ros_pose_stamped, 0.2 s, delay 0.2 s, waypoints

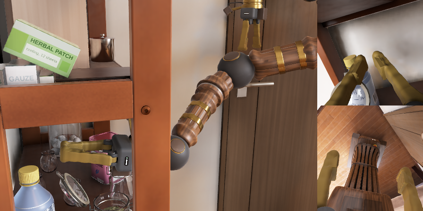R 429 45 332, 0 0 -100, 0 -100 0, 100. L 460 774 181, 58 81 13, 81 -58 0, 11. Camera -39 1127 429, 60 -76 -26, -78 -62 0
right_pose: {position: {x: 0.4285, y: 0.0449, z: 0.3325}, orientation: {x: 1.000, y: 0.001, z: -0.001, w: 0.001}}
right_gripper: {position: 0.1000}
left_pose: {position: {x: 0.4599, y: 0.7741, z: 0.1813}, orientation: {x: -0.586, y: -0.302, z: -0.669, w: 0.343}}
left_gripper: {position: 0.0111}

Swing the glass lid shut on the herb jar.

right_pose: {position: {x: 0.4287, y: 0.0461, z: 0.3329}, orientation: {x: 1.000, y: 0.001, z: 0.000, w: 0.001}}
left_pose: {position: {x: 0.4349, y: 0.8264, z: 0.1838}, orientation: {x: -0.586, y: -0.301, z: -0.670, w: 0.343}}
left_gripper: {position: 0.0160}
